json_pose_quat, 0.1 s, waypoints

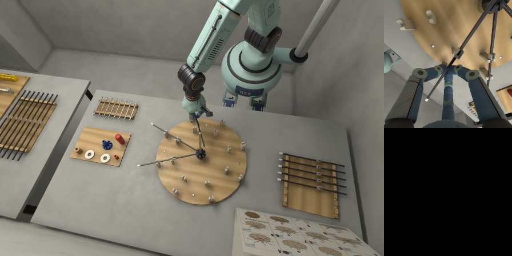R 315 -241 118, 1 1 -100, 42 -91 0, 1, tips 0 -11 147, 5 4 146, -6 5 145. Base. Camera 795 -116 929, -46 -14 -88, -19 98 -5
{"arm": {"position": [0.315, -0.241, 0.118], "rotation": [0.003, -0.977, -0.213, -0.005], "gripper": 0.001, "thumb": [0.000, -0.011, 0.147], "index": [0.005, 0.004, 0.146], "middle": [-0.006, 0.005, 0.145]}, "base": [0.000, 0.000, 0.000]}

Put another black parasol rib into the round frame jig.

{"arm": {"position": [0.313, -0.253, 0.100], "rotation": [-0.003, -0.980, -0.198, -0.004], "gripper": 0.007, "thumb": [0.000, 0.006, 0.137], "index": [-0.013, -0.007, 0.132], "middle": [0.012, -0.007, 0.132]}}
